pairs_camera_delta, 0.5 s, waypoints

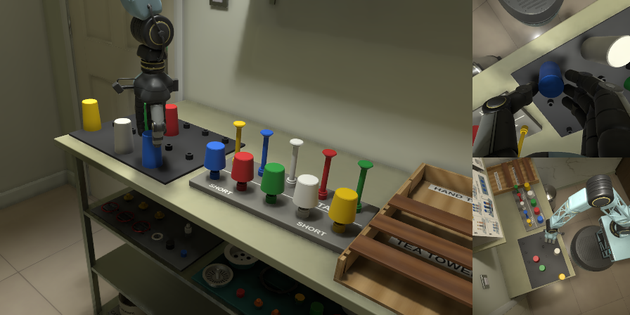R -225 -67 1095, -8 87 48, -35 -47 81, 45, tips 0 -36 176, 30 34 178, 0 33 178, -30 34 178. Camera 540, 6 -90 -44

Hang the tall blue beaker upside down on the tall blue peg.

position x=+0 y=+0 z=+0 rotation rx=+0.0 ry=+0.1 rz=-0.1 grip=-20 thumb thumb_x=+0 thumb_y=+16 thumb_z=-5 index index_x=+0 index_y=-8 index_z=-2 middle middle_x=+0 middle_y=-10 middle_z=-3 ring ring_x=+0 ring_y=-9 ring_z=-2
